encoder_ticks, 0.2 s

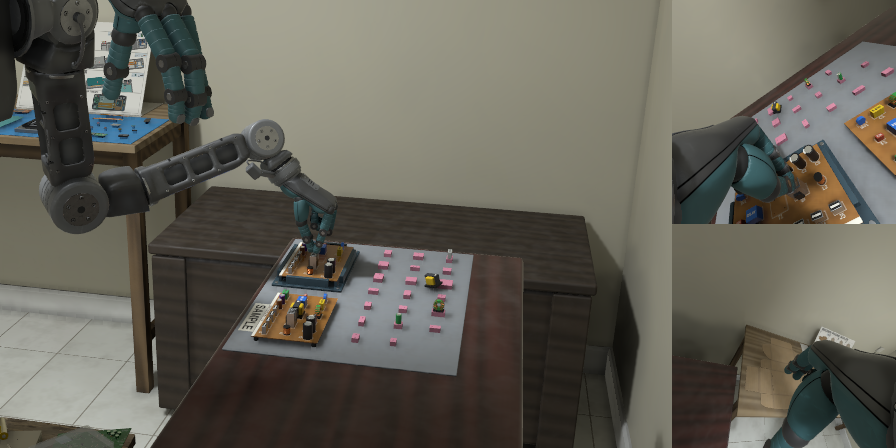R joints 98 24 -70 82 -117 93 -127, 632 -71 507, 0 0 -100, 100 0 0, 96, tips 15 -12 123, 21 106 124, 4 106 125, -13 107 122. L joints -9 1 68 108 30 -75 -34, 241 638 58, 0 -1 -100, -86 -51 0, 0, tips 15 -42 124, 18 -51 126, 6 -45 63, -10 -43 56. Torso joints 443. Base. Camera 1262 -611 682, -58 74 -34, 78 62 2
3158,2317,1251,2985,711,3105,606,96,15,-12,123,21,106,124,4,106,125,-13,107,122,1948,2059,2820,3281,2387,1192,1659,0,15,-42,124,18,-51,126,6,-45,63,-10,-43,56,443,0,0,2048

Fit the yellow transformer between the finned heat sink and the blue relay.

3158,2317,1251,2985,711,3105,606,96,15,-12,123,21,106,124,4,106,125,-13,107,122,1978,2062,2814,3276,2346,1203,1705,0,17,-55,120,20,-38,120,6,-45,63,-10,-43,56,443,0,0,2048
